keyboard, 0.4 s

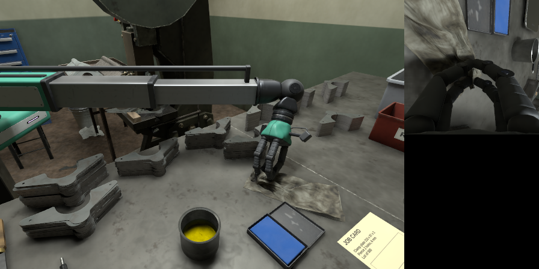R 177 421 487, -32 76 -56, -63 -61 -47, 0, tips 18 -1 147, 18 8 148, -18 10 147, -18 -6 147. Camera 1220, 0 52 86, 100 1 0

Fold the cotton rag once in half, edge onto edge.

> f3 thumb 0 -2 1 index 0 2 2 middle 0 2 2 ring 0 -3 2
